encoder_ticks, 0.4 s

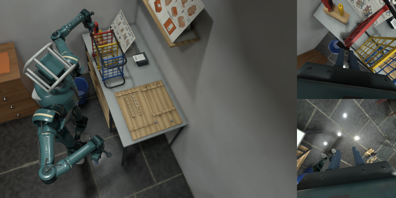R joints 116 70 -118 125 -95 94 -118, 367 -345 366, 3 -27 -96, -16 -95 26, 36. L joints 104 131 -86 77 76 -92 6, 34 763 369, 9 16 -98, 88 -47 0, 15. Torso joints 503. Base. Camera 537 -702 1854, 6 51 -86, 98 13 14
3373,2842,703,3470,966,3114,702,36,3237,3540,1074,2927,2912,999,2114,15,503,0,0,2048

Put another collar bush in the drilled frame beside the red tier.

3373,2842,703,3470,966,3114,702,36,3246,3542,1053,2924,2909,1016,2113,0,503,0,0,2048
